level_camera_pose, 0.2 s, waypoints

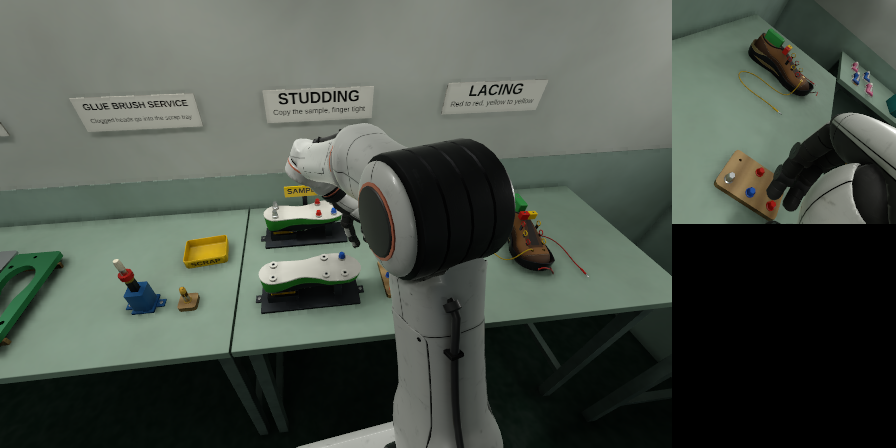R 77 585 587, 0 100 -1, 99 0 11, 21, tips 21 45 176, 34 88 178, 9 88 178, -14 57 94, -30 55 85. Base. Camera 761, 0 67 75, 100 0 0
R519646397500600499599500511021t500500500i500500500m500500500r500500500l500500500 B500500500

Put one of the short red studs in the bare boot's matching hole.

R532648398500600500591500542021m500501500l500500499
